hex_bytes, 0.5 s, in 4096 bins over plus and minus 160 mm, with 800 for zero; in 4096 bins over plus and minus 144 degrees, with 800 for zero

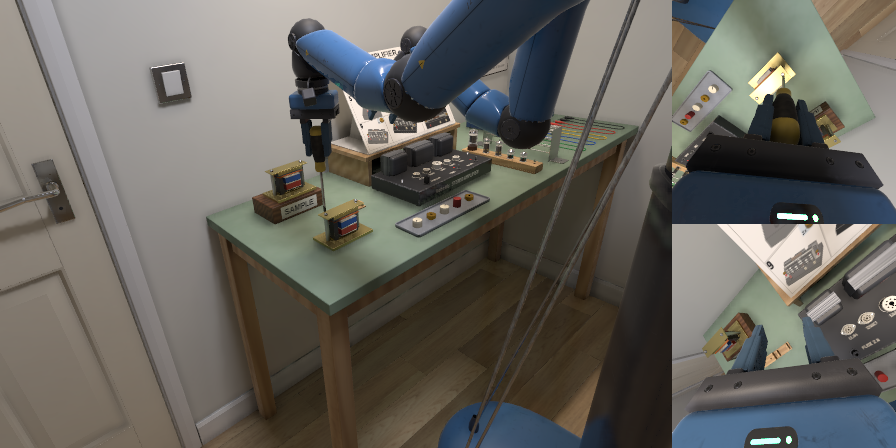R 102 302 1187, -34 83 44, 94 28 20, 50. L -61 299 921, 0 100 0, -98 0 22, 30. Base. Camera 538, -4 47 88, 100 7 0

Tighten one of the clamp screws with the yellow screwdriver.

8008008008008008007708228037FE8037FE4BAFFF800800800
